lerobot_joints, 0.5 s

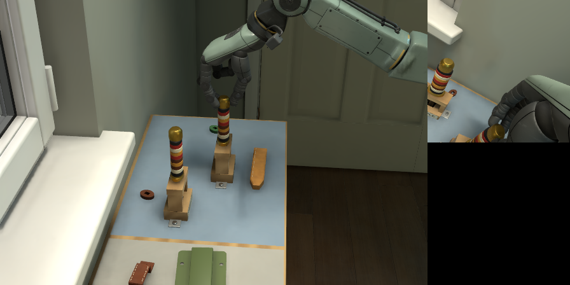R joints -14 -6 122 -2 -79 4, 509 118 185, 0 0 -100, 99 17 0, 14, tips 13 40 148, 32 72 150, 8 73 150, -13 49 71. Torso joints 772. Camera 33 1152 813, 37 -76 -54, -90 -43 0
{"j1.pos": -13.9, "j2.pos": -5.5, "j3.pos": 121.8, "j4.pos": -2.3, "j5.pos": -79.5, "j6.pos": 4.0, "grip.pos": 12, "thumb_x.pos": 13.4, "thumb_y.pos": 39.5, "thumb_z.pos": 147.5, "index_x.pos": 31.6, "index_y.pos": 71.7, "index_z.pos": 149.6, "middle_x.pos": 8.2, "middle_y.pos": 73.4, "middle_z.pos": 150.2, "ring_x.pos": -13.4, "ring_y.pos": 49.1, "ring_z.pos": 71.5, "t1.pos": 772.1}

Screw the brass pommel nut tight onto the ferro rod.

{"j1.pos": -19.4, "j2.pos": -5.1, "j3.pos": 121.7, "j4.pos": -14.0, "j5.pos": -82.2, "j6.pos": 21.1, "grip.pos": 0, "thumb_x.pos": 26.1, "thumb_y.pos": 65.5, "thumb_z.pos": 138.7, "index_x.pos": 28.4, "index_y.pos": 60.1, "index_z.pos": 144.7, "middle_x.pos": 7.5, "middle_y.pos": 58.1, "middle_z.pos": 143.1, "ring_x.pos": -13.5, "ring_y.pos": 50.9, "ring_z.pos": 66.9, "t1.pos": 772.2}
